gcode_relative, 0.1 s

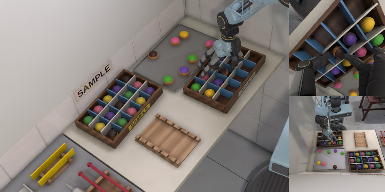R 511 -174 76, 4 3 -100, 80 60 5, 40, tips 0 -33 176, 30 111 168, 0 30 178, -30 110 168. Base. Camera 39 1065 1508, 39 -51 -77, -87 -48 -13

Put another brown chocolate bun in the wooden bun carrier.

G91 G1 X1.2 Y0.6 Z5.1 A1.0 B-1.1 C0.0 S47.1
M100 (thumb) 0.0 -0.9 -0.1
